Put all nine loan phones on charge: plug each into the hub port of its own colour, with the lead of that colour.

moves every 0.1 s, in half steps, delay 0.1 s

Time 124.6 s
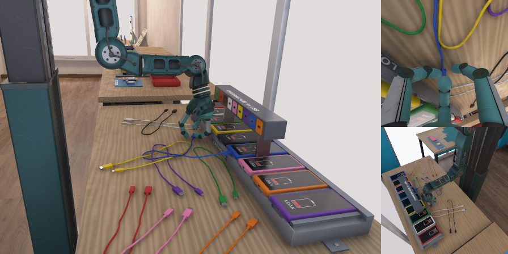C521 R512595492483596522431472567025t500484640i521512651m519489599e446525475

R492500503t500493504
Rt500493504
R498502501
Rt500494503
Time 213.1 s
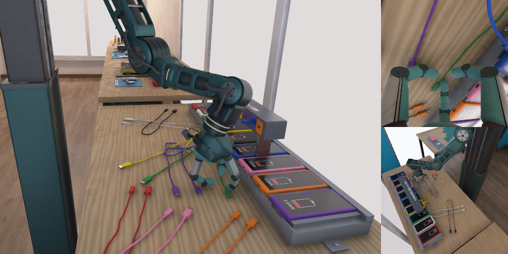C521 R527595413524596515593473524032t500478636i520511637m475514653e477523447

R473502490m502499500
R481488494m503498499
R490472497m503498499
R499464498m501499499
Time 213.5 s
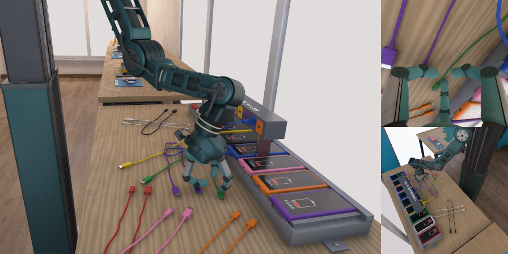C521 R523593411523596515593473524031t500478636i520511637m477513652e475524447

R500468500m499500500
R501480502
hold
hold
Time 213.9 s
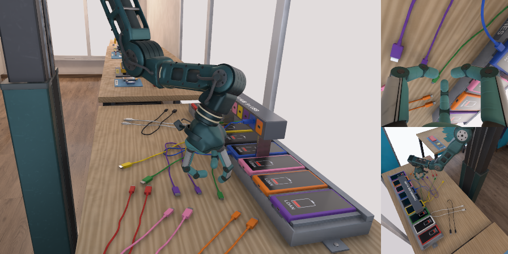C521 R523588411523596515593474524031t500478636i520511637m477513652e474524447

hold
R504498492492510496500t500502500i497499500m489506493
R507494485484522491500m494503485
R512490479472534486500m496502485
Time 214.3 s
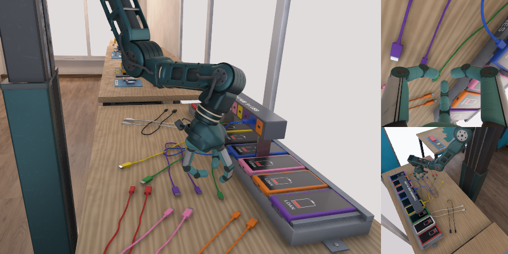C521 R524588409527596509594472519032t500480636i518510637m472516646e473525449

R515486476466542487500m503498490
R517484475460548489500m507496497
R519484476456550490500m510494499
R518484479456550494500t500500499i498499498m502499499
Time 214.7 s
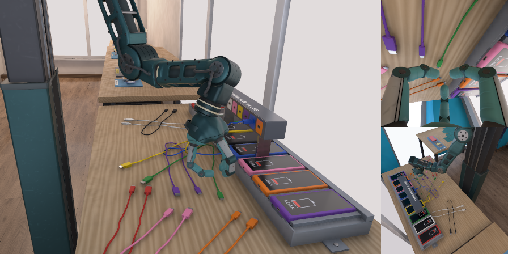C521 R527584403532591472594466496027t500480636i517510637m478513637e471528455

R514486480460550499500t500505497i493496495m504498496
R510502486474544509500t500500501i501500500m503498500
R504518494491536518500t500501500i497498499m505497499
R500524500508522518500t500503498i494497497m509495497
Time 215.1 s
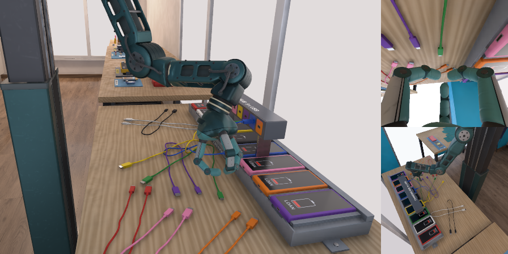C521 R529584400514584447591469474021t500482636i515508635m482510635e479525455

R498522501515508514500t500499500i502501501m501500501
R496514501513502506500t500498501
hold
Ri503502502
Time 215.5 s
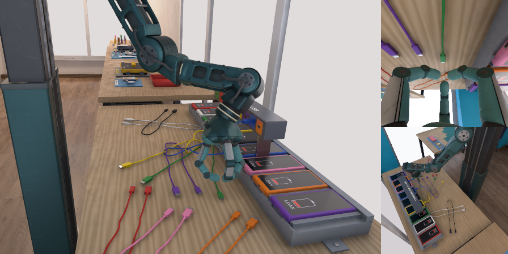C521 R528588400506588454592477468021t500481636i515509636m484509636e483521452

hold
hold
R502500499
hold
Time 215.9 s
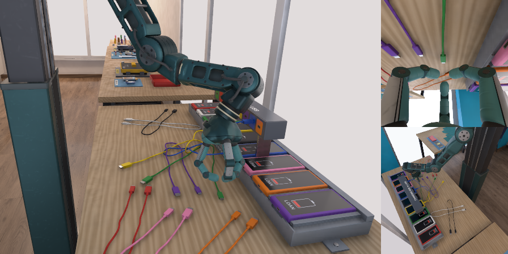C521 R528588400506588454592476468022t500481636i517510637m483510636e483521452

hold
R498514501
R497530499
R496538499
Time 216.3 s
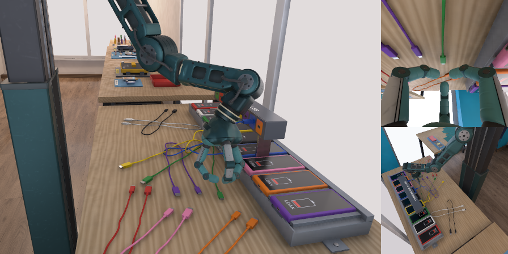C521 R528590400506588454592476468022t500481636i517510637m483510636e484521451

R497534499
R498528501
R500520500
R501510502500498500500
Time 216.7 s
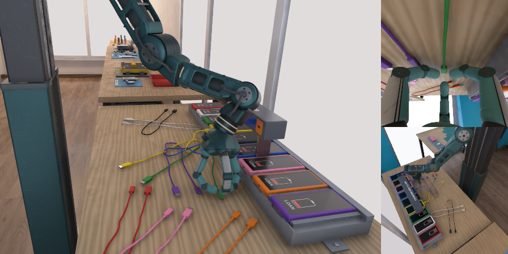C521 R528597400506588454592476468022t500481636i517510637m483510636e485519450

hold
hold
hold
R500502500t500505500i496497500m504498500
R500504500
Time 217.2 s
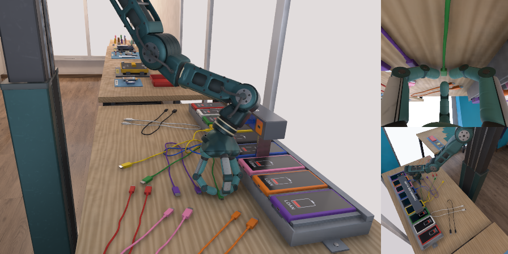C521 R528597400507588454592477469021t500481636i516509637m484510636e485519450

Ri495497500m504498500
Rt500504500i495497499m504498500
Rt500499500i500500499m504498500
Ri500500499m504498500
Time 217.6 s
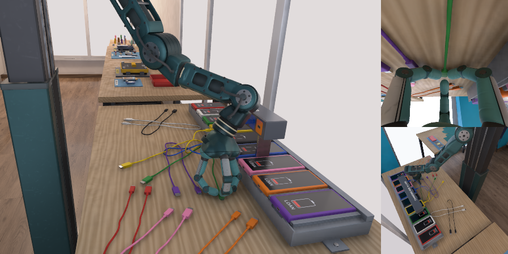C521 R528597400507588454592476468013t500485637i513508638m488507636e486519450

Rm504498500
Rm504498500
R500500500503500501500m504498500
R500502500507500502500m504498500
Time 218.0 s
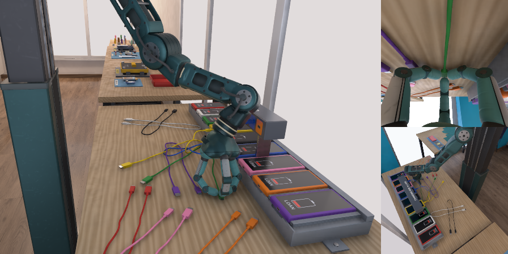C521 R528597400506589454592477468010t500484636i513508637m493504636e486519450

R499504498511500500500t500502499i497498498m502499498
R499504498511500500500t500506497i493496495m505497495
R498506501511500502500t500509495i489494492m509495492
R498506501511500502500i488493492
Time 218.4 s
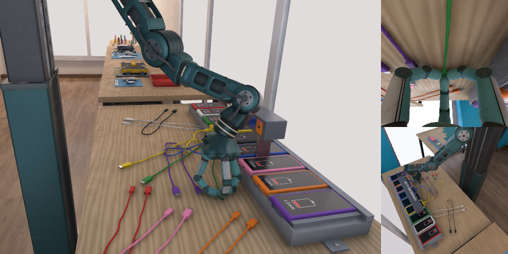C521 R528598400506592461592480467006t500484636i513508636m498501632e488516447

R498504501509500501500
R498500501m502499499
R500492500
R500484500t500508495i490494493m499501502
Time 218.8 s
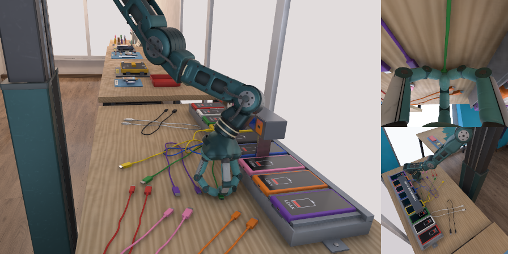C521 R528597400505593465592482466006t500484637i513507637m502499629e488516446

R500476500t500505497i493496496m496503504
R498472501t500504497i494497496m495503504
R500478500
R500486500
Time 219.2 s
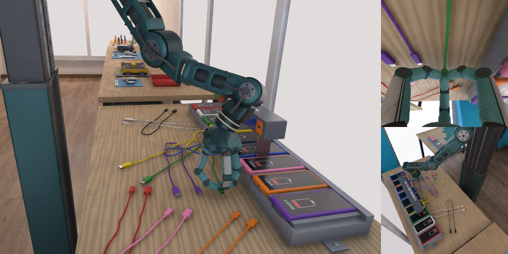C521 R528592400506593465592482466005t500484637i513507637m498501632e486517447

hold
hold
hold
R489486500487494498500t500506496i492495494m502499498
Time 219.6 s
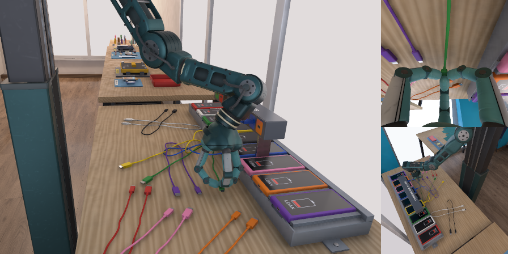C521 R528592400505593465592482466006t500484637i513507637m498501633e486518447

R475472500473484495500t500508495i490494492m504498497
R459460510470472492500t500509494i488493491m505497496
R453452516470464492500t500511493i486492489m506497495
R449448530481452494500t500512492i484491487m506496495
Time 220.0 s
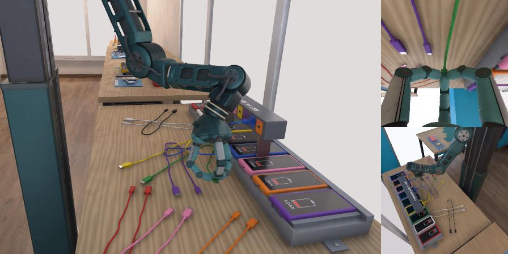C521 R521584401517584449595472487005t500484637i513507637m502499629e470529459

R449448548496438499500t500514490i482490485m506496494
R448452565506432504500t500515489i481489483m506497495
R451460578509432507500t500517487i479488481m505497496
R460472590507436508500m503498498
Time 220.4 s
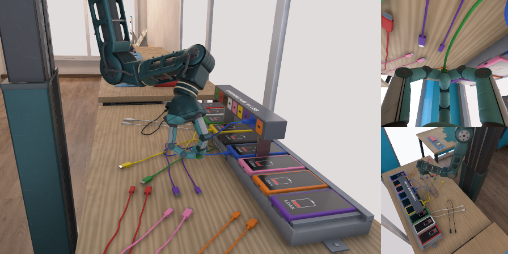C521 R512574414537585463592473530010t500484637i513507637m509495623e449535470

R469486600505444509500m501499500
R476498606503452508500t500517486
R480504607502458506500
R483506603504458505500
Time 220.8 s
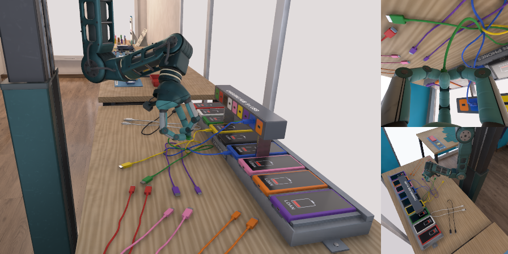C521 R506573436543588480576477560011t500484638i512507636m510494623e434535476

R485508603504460505500
R486512605503460503500
R488514606501462502500
R490516605502462499500
